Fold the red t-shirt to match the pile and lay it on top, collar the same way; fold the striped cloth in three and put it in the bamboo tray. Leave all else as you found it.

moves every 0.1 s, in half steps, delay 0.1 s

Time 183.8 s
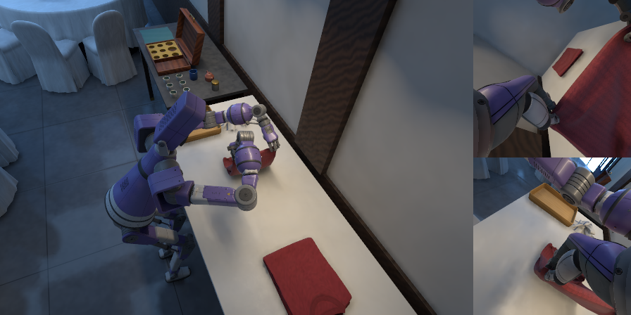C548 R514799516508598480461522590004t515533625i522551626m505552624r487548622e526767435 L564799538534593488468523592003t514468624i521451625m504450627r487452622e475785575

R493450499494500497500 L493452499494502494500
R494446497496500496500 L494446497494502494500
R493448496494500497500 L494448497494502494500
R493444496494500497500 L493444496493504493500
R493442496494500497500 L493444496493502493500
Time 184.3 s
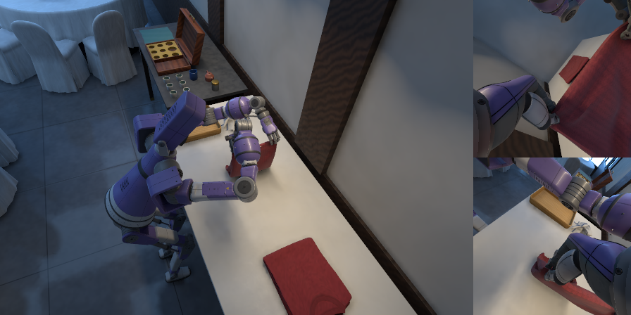C548 R513785515511596475462527588004t515533625i522551626m505552624r487548621e525758439 L562785537538591482471530591003t514468624i521450625m504450627r487452622e475780575

R493442496494500497500 L493444496494502494500
R493444493494500497500 L493444493494504494500
R494446491 L494444491496504493500
R496446490496502499500e489464506 L496448490496502493500
R497446489494502497500e487462507 L497448489494502494500
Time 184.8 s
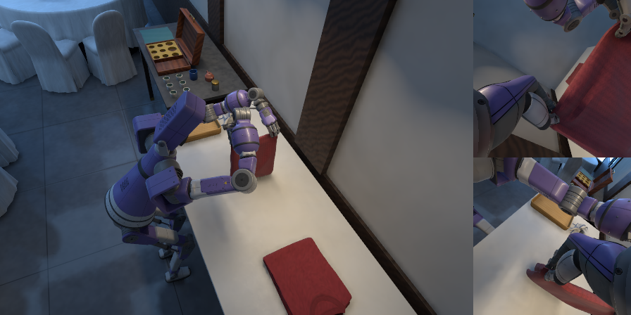C548 R511769513512595471463531587004t515533625i522551626m505552624r487548621e523749442 L561769535543587477475536590002t514468624i521450625m504450627r487452622e476774575

R496448487494500497500e487466507 L497450486494502494500
R497452486e489472506 L497452486494502494500
R499456484496500499500e489474503 L499456487494502494500
R499458484496500499500 L499458487497502494500
R499462487496500499500 L499464487497502494500
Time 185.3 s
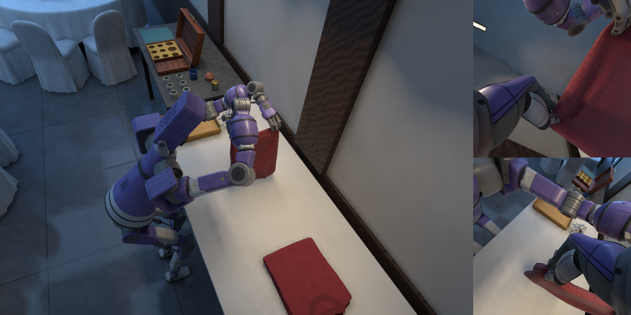C548 R511756509514594468463535586004t515533625i522551626m505552624r487548621e519741444 L560756531547584472479541589002t514467624i521450625m504450627r487452622e477768572

R497466489496500499500 L499466487496502496500
R499470490 L500470489497502497500
R499482493499500499500 L500482494
R500494497 L500494497499500499500
hold
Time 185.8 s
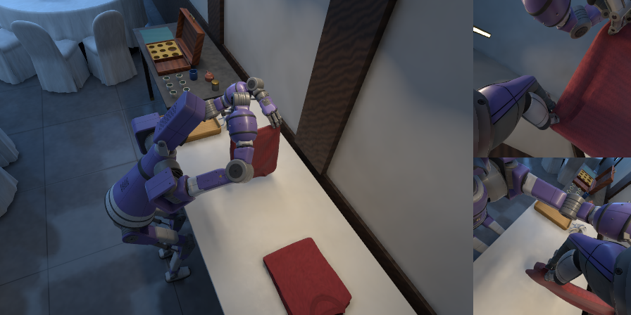C548 R510750507515593466463537585004t515533625i522551626m505552624r487548621e518738445 L560750528549582470481543588002t514467624i521450626m504450627r487452622e478765570

hold
hold
hold
hold
hold
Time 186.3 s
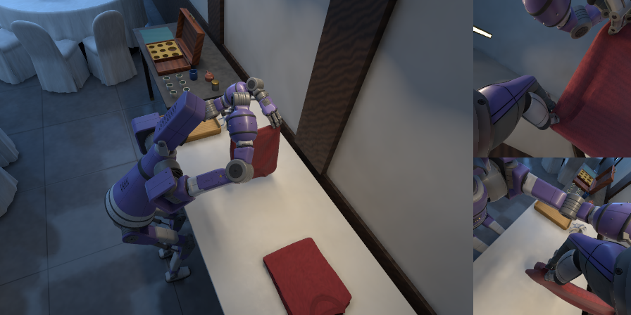C548 R510750507515593466463537585004t515533625i522551626m505552624r487548621e518738445 L560750528549582470481544588002t514467624i521450626m504450627r487452622e478765570

hold
hold
hold
hold
hold
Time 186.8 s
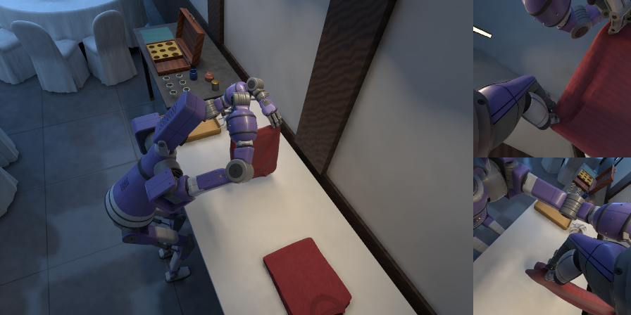C548 R510750507515593466463537585004t515533625i522551626m505552624r487548621e518738445 L560750528549582470481544588002t514467624i521450626m504450627r487452622e478765571

hold
hold
hold
B500498500
B500495500
B500492500
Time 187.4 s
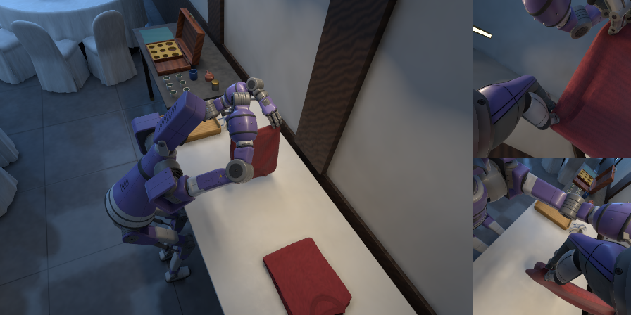C548 R511750506515593466463537585004t515533625i522551626m505552624r487548621e518738444 L560750527549582470481544588002t514467624i521450626m504450627r487452622e478765570

B500490500
B500488500
B500486500
B500483500
B500480499
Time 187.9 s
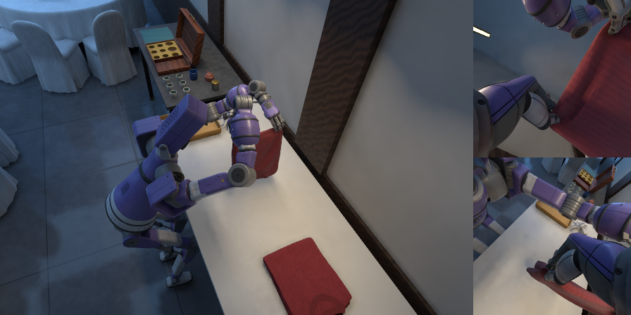C548 R514750500515593466463537585004t515533625i522551626m505552624r487548621e521738437 L563750521549582470481544588002t514467624i521450626m504450627r487452622e481765563

B500479499
B500477500
B500475500
B500472500
B500470500
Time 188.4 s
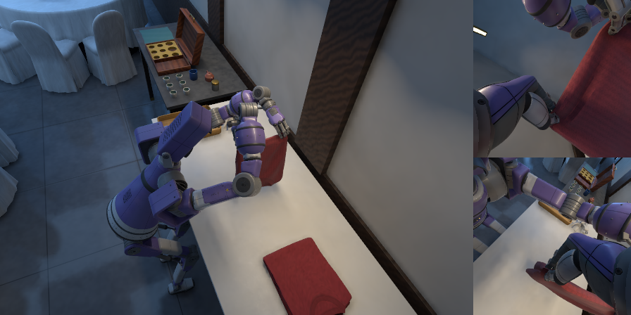C548 R520750486515593466464537585004t515533625i522551626m505552624r487548621e526738425 L569750507549582470481544588002t514467624i521450626m504450627r487452622e486765551

B500469500
B500469499
B500466499
B500465500
B499464500
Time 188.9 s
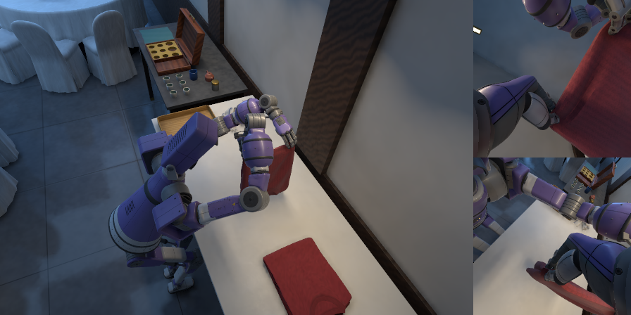C548 R526750471515593466464537585004t515533625i522551626m505552624r487548621e533738408 L576750492549582470482544588002t514467624i521450626m504450627r487452622e494765534

B499462499
B500462499
B500462500
B500461500
B500461500
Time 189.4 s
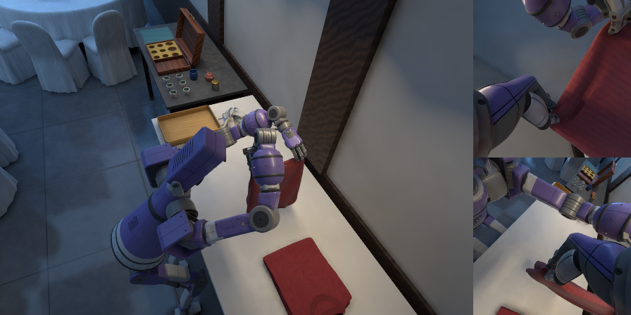C548 R535750451514593466464537585004t515533625i522551626m505552624r487548621e542738388 L584750472549582469482544588002t514467624i521450626m504450627r487452622e502765515

B500461499
B500461499
B500461500
B500461500
B500461499
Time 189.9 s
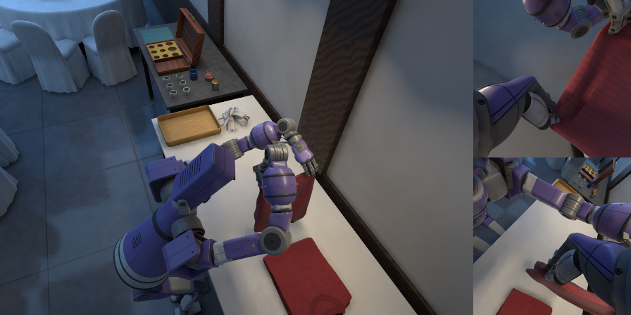C548 R544750429514593466464537586004t515533625i522551626m505552624r487548621e550738368 L594750450549582469482544588002t514467624i521450626m504450627r487452622e511765495

B500462499
B500463500
B500464500
B500464500
B500466499
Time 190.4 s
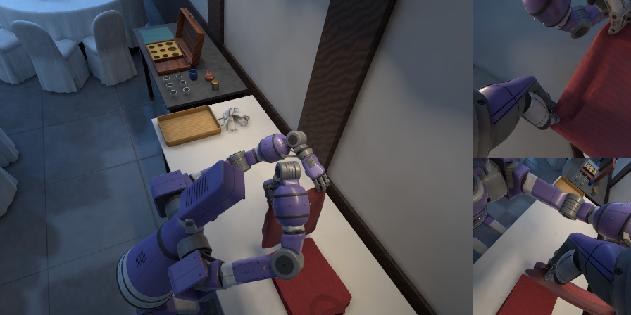C548 R551750412514593466464537586004t515533625i522551626m505552624r487548621e558738349 L601750433549582469482544588002t514467624i521450626m504450627r487452622e519765476

B500468499
B500470500
B500471500
B499472500
B499474500
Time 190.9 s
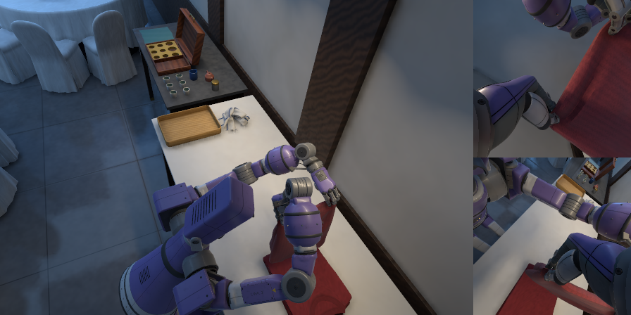C548 R558750396514593466464537586004t515533625i522551626m505552624r487548621e565738334 L608750417548582469482544588002t514467624i521450626m504450627r487452622e526765460

B500476500
B500479499
B500481499
B500483500
B500485500
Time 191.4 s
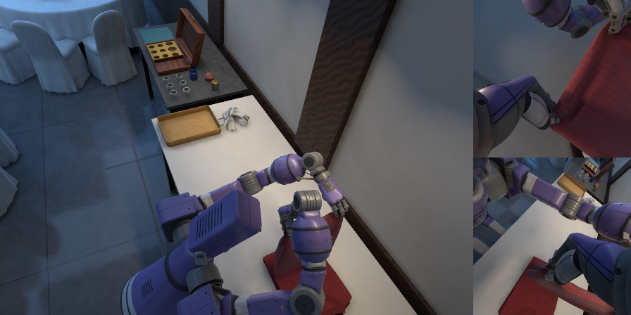C548 R563750385514593466464537586004t515533625i522551626m505552624r487548621e569738323 L612750406548582469482544588002t514467624i521450626m504450627r487452622e531765449

B500487500
B500489500
B500492500
B500495500
hold
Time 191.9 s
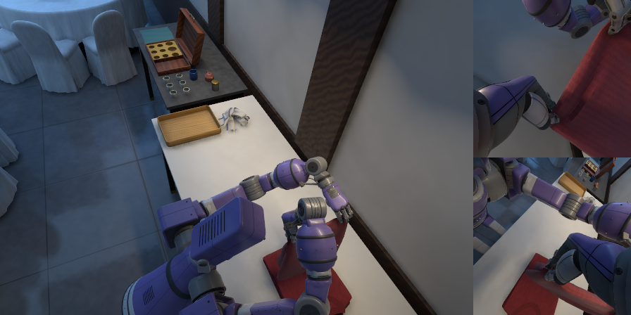C548 R565750380514593466464537586004t515533625i522551626m505552624r487548621e571738318 L614750401548582469482544588002t514467624i521450626m504450627r487452622e533765444

hold
hold
hold
hold
hold
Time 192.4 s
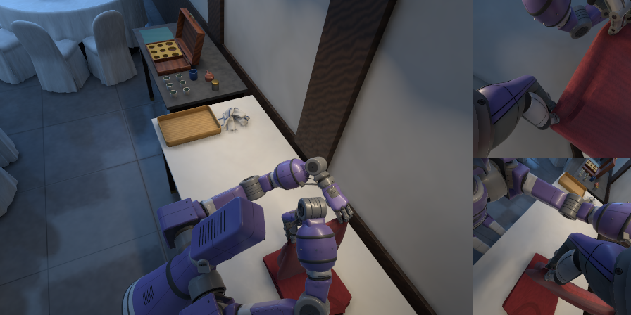C548 R565750381514593466464537586004t515533625i522551626m505552624r487548621e571738318 L614750401548582469482544588002t514467624i521450626m504450627r487452622e533765444

hold
hold
hold
hold
hold
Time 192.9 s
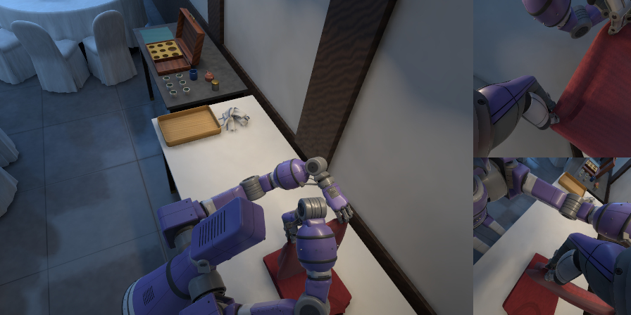C548 R565750381514593466464537586004t515533625i522551626m505552624r487548621e571738318 L614750401548582469482544588002t514467624i521450626m504450627r487452622e533765444

hold
hold
hold
hold
hold
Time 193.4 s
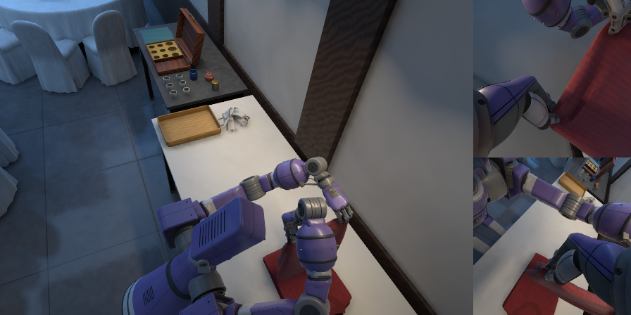C548 R565750381514593466464537586004t515533625i522551626m505552624r487548621e571738318 L614750401548582469482544588002t514467624i521450626m504450627r487452622e533765444

hold
hold
hold
Le494492508
Le490482516
Le484476521
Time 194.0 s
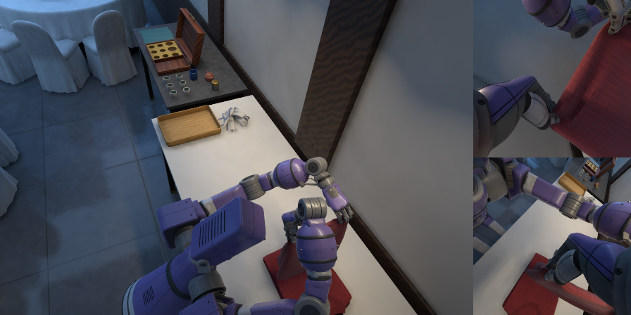C548 R565750381514593466464537586004t515533625i522551626m505552624r487548621e571737318 L614750401548582469482544588002t514467624i521450626m504450627r487452622e532763446

Re500502500 Le483474520
Le484474515
Le483474514
R501500499 L501498499e484474510
R506500489 L506500489e492484500
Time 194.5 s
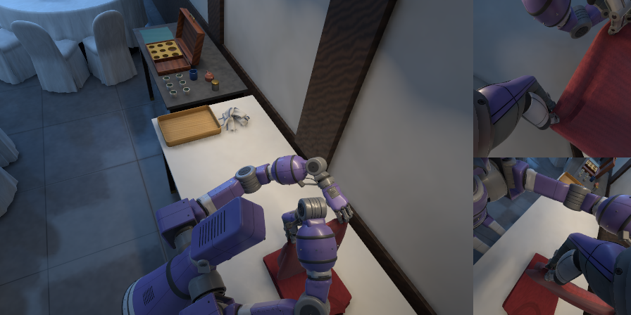C548 R565750381514593466464537586004t515533625i522551626m505552624r487548621e571738318 L614750401548582469482544588002t514467624i521450626m504450627r487452622e527756450

R511498477 L510498479499498499500
R514500472 L514500472499496499500
R516498470e496498470 L517500469497496497500
R519498468e492490463 L517500466497496497500
R517498463e494496466 L519500465499496496500
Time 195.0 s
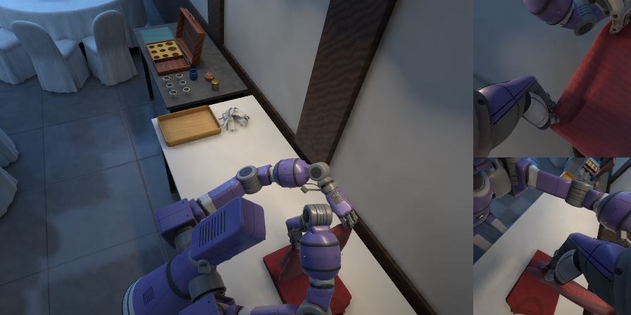C548 R569750373514593466464537586004t515533625i522551626m505552624r487548621e571738311 L618750394551581469480545587002t514467624i521450626m504450627r487452622e529755447

R519498462e497504469 L520498460499496496500
R521500459 L520500460497494497500
R523498458 L520500458497494497500
R521500456 L521500456499494496500
R521500456 L521500456499494496500
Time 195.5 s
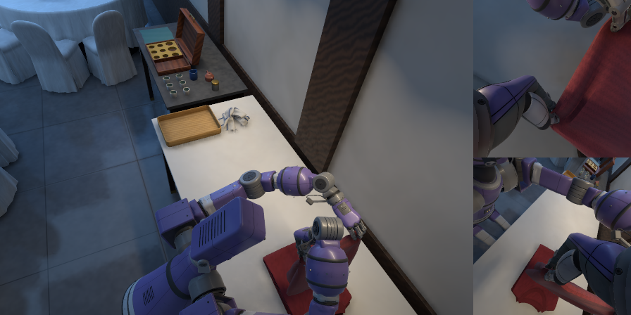C548 R574750362514593466464537586004t515533625i522551626m505552624r487548621e571740302 L624750382554579471477547585002t514467624i521450626m504450627r487452622e533755440

R523498455 L521500453497496497500
R523498455e493506467 L523500455497494497500
R523500452e487496465 L523500455497494497500
R523500452e483496460 L521500453496494496500
R521500453e483494463 L521502453e506490463
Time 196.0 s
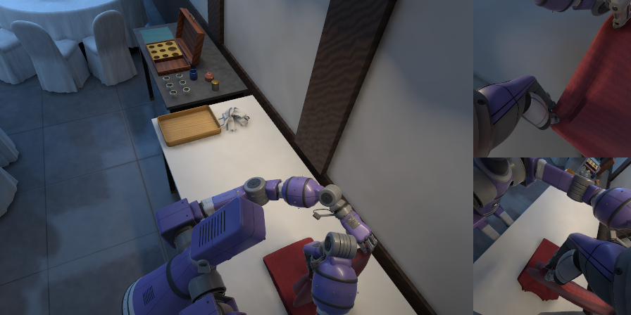C548 R581750349514593466464537586004t515533625i522551626m505552624r487548621e568741293 L630750370558576471474550582002t514467624i521450626m504450627r487452622e536754430

R520500455e483494466 L523502455499496496500e504484462
R521502456e482494467 L520502455497494497500e504486462
R520502458e482494470 L519502456497494497500e504490462
R519500459e482494473 L519502459496496496500e506492460
R519500459e483494474 L519502462496496496500e504494459
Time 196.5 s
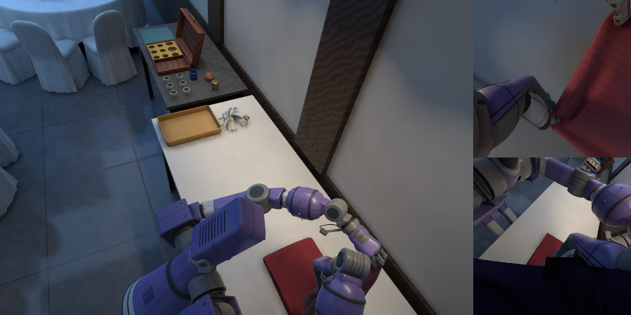C548 R586750337514593466464537586004t515533625i522551626m505552624r487548621e563740284 L636750357561574472472553580002t514467624i521450626m504450627r487452622e538750419

R519502462e485496479 L517504463497496497500
R516502465e486498480 L516502465497496497500
R513502468e486496483 L516502468497496497500
R513502470e487496484 L513502470499496499500
R511502475e489494489 L511502475499496499500
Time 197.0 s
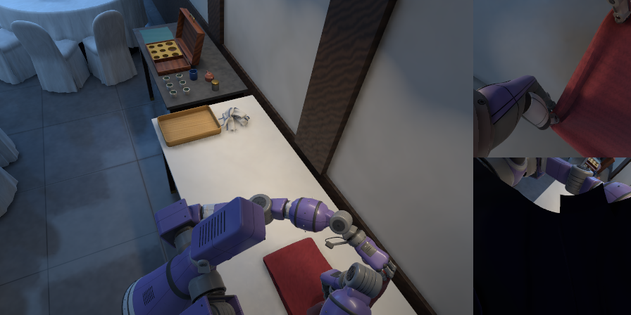C548 R591751327514593466464537586004t515533625i522551626m505552624r487548621e559739279 L640751348563572472470555578002t514467624i521450626m504450627r487452622e539751406

R506500486 L506500486
hold
hold
L501500501
R500500500
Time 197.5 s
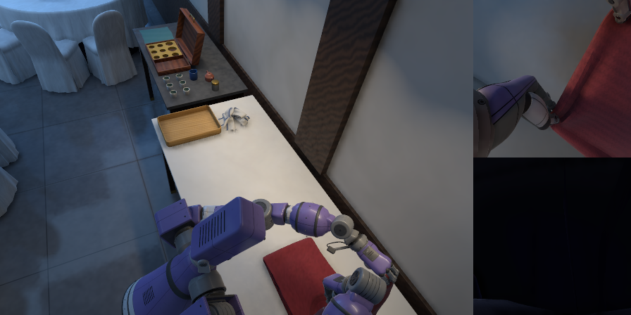C548 R591751326514593466464537586004t515533625i522551626m505552624r487548621e559739278 L641751346564572473470556577002t514467624i521450626m504450627r487452622e539751403

hold
hold
hold
hold
hold
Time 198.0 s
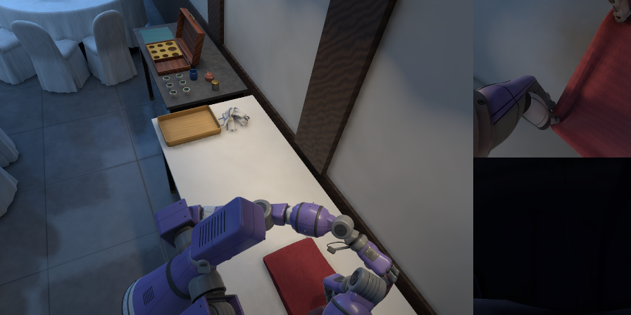C548 R592751326514593466464537586004t515533625i522551626m505552624r487548621e559739278 L641751346564572473470556577002t514467624i521450626m504450627r487452622e539751403

hold
hold
hold
hold
hold
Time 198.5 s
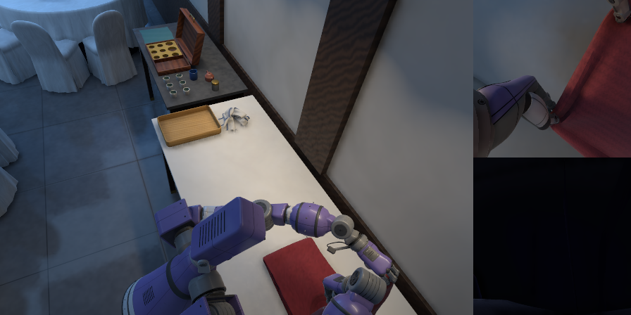C548 R592751326514593466464537586004t515533625i522551626m505552624r487548621e559739278 L641751346564572473470556577002t514467624i521450626m504450627r487452622e539751403

hold
hold
hold
hold
hold
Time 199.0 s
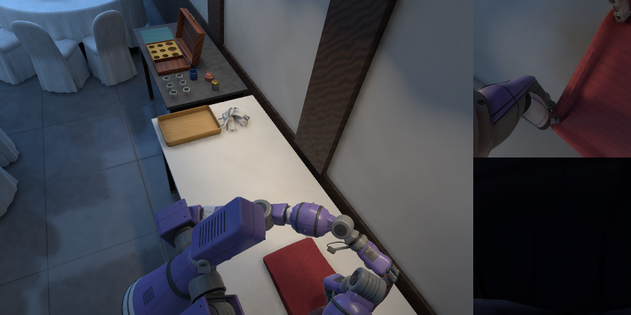C548 R592751326514593466464537586004t515533625i522551626m505552624r487548621e559739278 L641751346564572473470556577002t514467624i521450626m504450627r487452622e539751403

hold
hold
hold
hold
R500510500 L500510500
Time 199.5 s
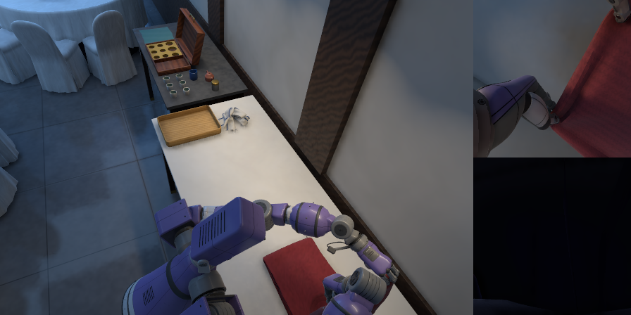C548 R592751326514593466464537586004t515533625i522551626m505552624r487548621e559739278 L641752346564572473470556577002t514467624i521450626m504450627r487452622e539751403

R499522501 L500522503
R499526504499498499500 L501528504
R497526506 L499528507
R496524507 L496524507
R496522510e508518497 L494522511500502500500
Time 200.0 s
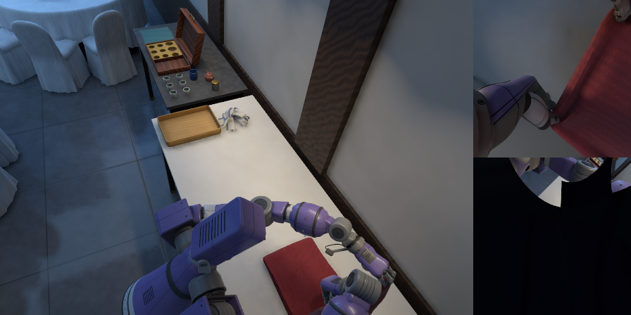C548 R591758327515592465464538585004t515533625i522551626m505552624r487548621e559742276 L640759348564572473470556577002t514467624i521450626m504450627r487452622e540754411

R494520517 L493520518501504501500
R490520524 L491518525501504501500
R484518530499500499500 L487518530501504501500
R483518534 L484518532501504501500
R484518535 L484518535501504501500
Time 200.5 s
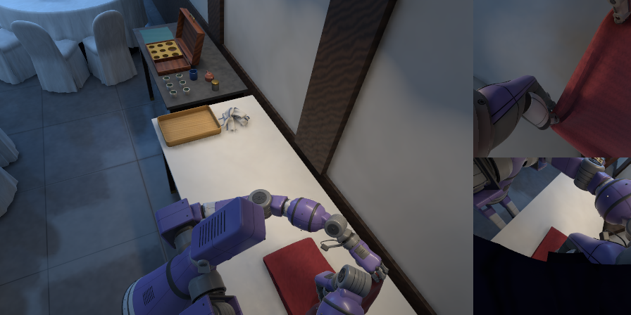C548 R588763334516592465464539585004t515533625i522551626m505552624r487548621e561744277 L637763354562573472472555579002t514467624i521450626m504450627r487452622e539757422

R484520535497500500500 L486520537503504503500e491506542
R484522535 L486522537501504504500e491508540
R484524532 L486524534500504503500e489510540
R486526531 L487526532500504503500e493518535
R486526531499500499500 L487524532500504503500e491518534
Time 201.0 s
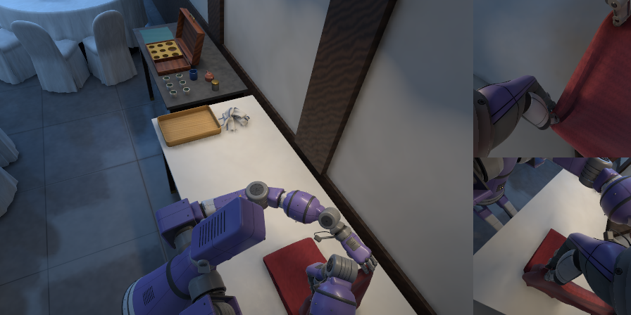C548 R584770343516592463464540584004t515533625i522551626m505552624r487548621e563745280 L634770364559575470474553581002t514467624i521450626m504450627r487452622e537760433

R486528531 L487528532500504503500
R484530532499500499500 L486530531500506503500
R484528532e506494514 L486526531500506503500
R487528530497500500500 L487528532500504503500
R487528530 L487530532500504503500
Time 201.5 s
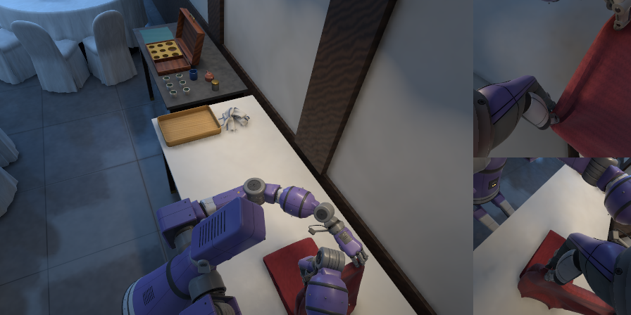C548 R580778352517591461464542583004t515533625i522551626m505552624r487548621e565744284 L630778373556576468476552582002t514467624i521450626m504450627r487452622e534766441

R486530531499500499500 L489528531500504503500
R487530530 L487530530500504503500
R486528528499502499500 L487528527500504503500
R487526527 L489528528500504503500
R487528527499500499500 L489528528499502504500
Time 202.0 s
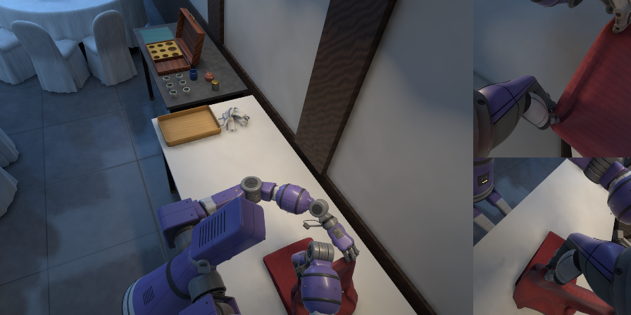C548 R576786360517590460465544583004t515533625i522551626m505552624r487548621e568745289 L626787381553578466477552583002t514467624i521450626m504450627r487452622e532772447

R487528527497500500500 L490526527499502504500
R487526527 L489526525500504503500e490514516
R489524523499500499500 L490524524e490512516
R489524523 L490524524499502501500e490516516
R490524521499500499500e506496520 L490524521499502501500e493516513
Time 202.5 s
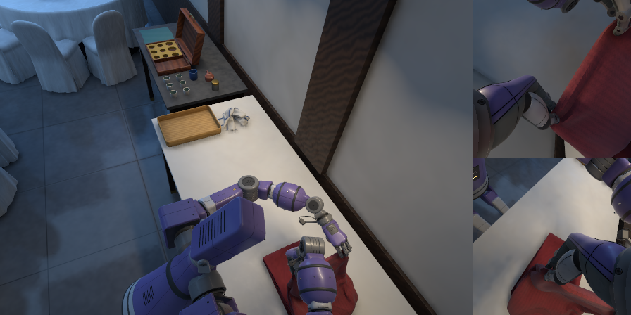C548 R573793367518589458465545582004t515533625i522551626m505552624r487548621e571746296 L623793388550579464478552583002t514467624i521450626m504450627r487452622e528777452

R491522520 L491522520500504503500
R490520518499500499500 L491522520
R491520517 L493522518499502501500
R491520517497500500500 L493518516499502501500
R493518516 L494516514
